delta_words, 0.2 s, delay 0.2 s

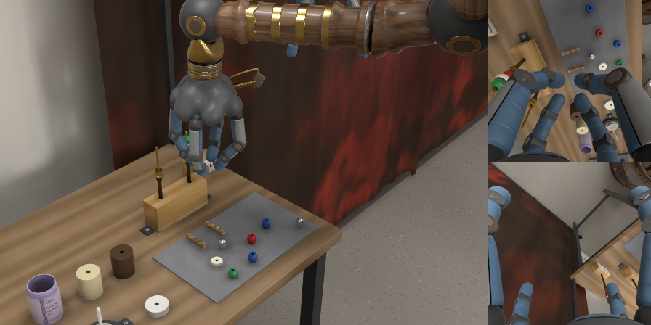R 187 574 1402, 0 100 0, -73 0 -68, 195, tips 0 -110 179, 109 0 179, 0 109 179, -109 0 179. L -68 676 1039, -1 100 0, 96 1 -27, 27, tips 0 23 179, 23 0 179, 0 -24 179, -24 0 179. Camera 852, 0 55 84, 100 0 0

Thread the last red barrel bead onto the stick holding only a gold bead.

R away 1 tipaway 0 L right 67 down 69 near 26 cw 3 tipright 1 open 1t500500500i500500500m500500500r500500500
